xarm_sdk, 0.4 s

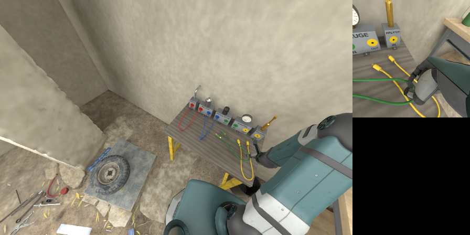R 481 -104 75, 19 43 -89, 50 -82 -29, 0, tips 18 35 107, 19 50 109, 7 45 63. Base. Camera 7 207 856, 55 28 -79, 45 -89 0
arm.set_servo_cartesian([480.8, -103.7, 74.6, -162.1, -21.4, 24.8])
arm.set_gripper_position(0)
arm.move_thumb(17.7, 34.7, 106.5)
arm.move_index(19.2, 49.7, 108.5)
arm.move_middle(6.6, 45.4, 63.1)
base.move(0.0, 0.0, 0.0)

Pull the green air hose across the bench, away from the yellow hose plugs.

arm.set_servo_cartesian([457.4, -121.6, 18.8, -162.3, -21.5, 22.0])
arm.move_thumb(17.7, 38.7, 104.5)
arm.move_index(20.2, 43.7, 104.5)
arm.move_middle(6.6, 44.4, 64.1)
base.move(-0.1, 0.3, 0.0)
